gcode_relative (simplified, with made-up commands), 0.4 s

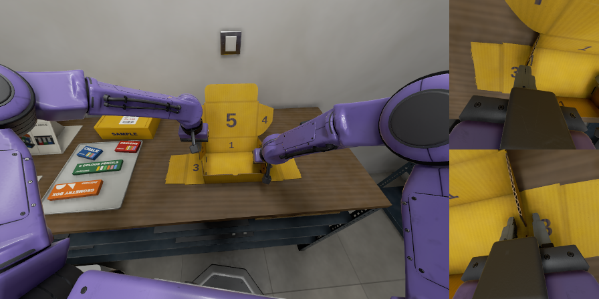R 566 -89 20, 47 8 -88, 16 -99 0, 33. L 544 164 91, 18 1 -98, 10 -100 1, 0. Base. Head 7 49. Camera 125 10 581, 65 8 -76, 12 -99 0

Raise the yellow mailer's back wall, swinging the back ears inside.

T1 G91 G1 X0.0 Y-0.3 Z-1.9 A-0.1 B0.0 C0.2 S32.3
T2 G91 G1 X8.3 Y-8.9 Z-14.1 A0.5 B-0.6 C2.5 S5.0
M100 (base) 0.0 0.0 0.1
